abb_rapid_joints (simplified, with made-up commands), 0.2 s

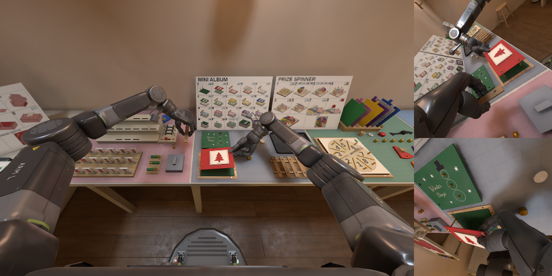R joints 57 28 -58 53 108 -96 78, 468 -113 74, -51 86 -2, -3 -4 -100, 0, tips 15 41 124, 23 54 125, 7 54 125, -10 43 56, -22 42 51. L joints 80 30 -85 66 114 -65 -63, 550 100 116, 0 -1 -100, 0 100 -1, 14, tips 16 -32 124, 24 -61 125, 6 -61 125, -11 -43 56, -22 -41 51. Torso joints 316. Base. Head 0 47. Camera 85 0 606, 66 0 -75, 0 -100 0
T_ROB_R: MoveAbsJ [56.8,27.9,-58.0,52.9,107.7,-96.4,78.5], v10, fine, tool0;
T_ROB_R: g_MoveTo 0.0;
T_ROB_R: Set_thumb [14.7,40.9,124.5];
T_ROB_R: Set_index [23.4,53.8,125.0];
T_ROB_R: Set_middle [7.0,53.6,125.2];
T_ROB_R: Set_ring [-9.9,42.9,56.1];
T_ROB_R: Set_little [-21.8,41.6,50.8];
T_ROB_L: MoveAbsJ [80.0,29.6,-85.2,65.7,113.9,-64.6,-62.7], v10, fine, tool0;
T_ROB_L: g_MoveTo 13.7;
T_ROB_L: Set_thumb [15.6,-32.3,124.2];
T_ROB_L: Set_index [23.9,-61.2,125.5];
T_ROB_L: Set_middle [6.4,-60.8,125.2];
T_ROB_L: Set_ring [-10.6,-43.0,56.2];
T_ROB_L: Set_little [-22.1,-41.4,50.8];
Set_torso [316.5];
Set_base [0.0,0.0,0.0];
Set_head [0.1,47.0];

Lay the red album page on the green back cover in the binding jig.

T_ROB_R: MoveAbsJ [57.4,27.9,-58.9,53.7,106.3,-96.1,80.2], v20, fine, tool0;
T_ROB_R: Set_thumb [15.7,55.5,119.2];
T_ROB_R: Set_index [21.6,47.4,122.5];
T_ROB_R: Set_middle [5.5,46.1,121.2];
T_ROB_R: Set_ring [-10.0,43.1,56.0];
T_ROB_R: Set_little [-21.4,41.5,50.8];
T_ROB_L: g_MoveTo 0.6;
T_ROB_L: Set_thumb [15.5,-39.3,123.2];
T_ROB_L: Set_index [23.2,-56.3,124.1];
T_ROB_L: Set_middle [6.0,-55.9,123.1];
T_ROB_L: Set_ring [-10.8,-43.2,56.1];
T_ROB_L: Set_little [-21.7,-41.4,50.6];
